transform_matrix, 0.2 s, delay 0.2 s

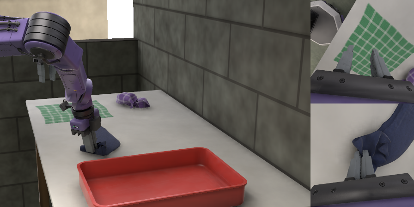R 415 -167 22, 19 18 -96, 71 66 26, 6. L 342 358 141, 0 0 -100, 89 46 0, 40. Base. Camera 155 -1511 550, 32 91 -27, 94 -33 1
right matrix: -0.683 0.705 0.190 0.415 0.730 0.659 0.181 -0.167 0.003 0.263 -0.965 0.022; gripper: 0.006
left matrix: -0.460 0.888 -0.001 0.342 0.888 0.460 -0.002 0.358 -0.001 -0.002 -1.000 0.141; gripper: 0.040
base: 0.000 0.000 0.000

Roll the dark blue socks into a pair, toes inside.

right matrix: -0.740 0.672 -0.036 0.445 0.673 0.738 -0.045 -0.140 -0.004 -0.057 -0.998 0.066; gripper: 0.004
left matrix: -0.460 0.888 -0.002 0.343 0.888 0.460 -0.001 0.358 0.000 -0.002 -1.000 0.141
